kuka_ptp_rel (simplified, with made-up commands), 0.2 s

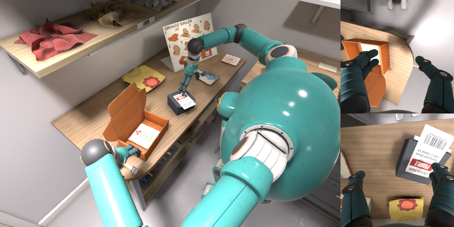R joints 73 65 -56 120 84 -93 -13, 404 -199 918, 1 0 -100, 15 99 0, 126, tips 0 -80 142, 12 79 143, -12 80 143. L joints 28 83 -9 110 102 -87 -60, 390 354 944, 1 -34 -94, 0 94 -34, 82, tips 0 50 146, 12 -49 147, -12 -50 147. Torso joints 467. Base. Camera 118 538 1582, 32 -57 -76, -87 -50 2

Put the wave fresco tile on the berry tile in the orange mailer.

R: PTP_REL {A1 -5.08, A2 9.64, A3 2.83, A4 2.12, A5 1.78, A6 3.57, A7 -5.83}
R: SET_thumb({thumb_x 0.0, thumb_y -1.3, thumb_z -0.3})
R: SET_middle({middle_x 0.0, middle_y 1.2, middle_z -0.2})
